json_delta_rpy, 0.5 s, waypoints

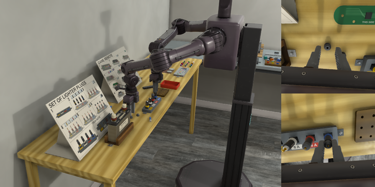R 439 16 879, 0 0 -100, -4 -100 0, 17. L 491 299 836, 0 0 -100, -8 -100 0, 32. Base. Camera -160 1788 1661, 34 -85 -40, -93 -37 1

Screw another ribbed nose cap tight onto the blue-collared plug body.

{"right": {"position": {"x": 0.2, "y": -0.7, "z": -0.1}, "rotation": {"roll": -0.1, "pitch": 0.1, "yaw": -63.1}, "grip": 0.12}, "left": {"position": {"x": 0.1, "y": 0.0, "z": 0.0}}, "base": {"forward": 0.1, "left": -0.2, "turn_left": 0.0}}
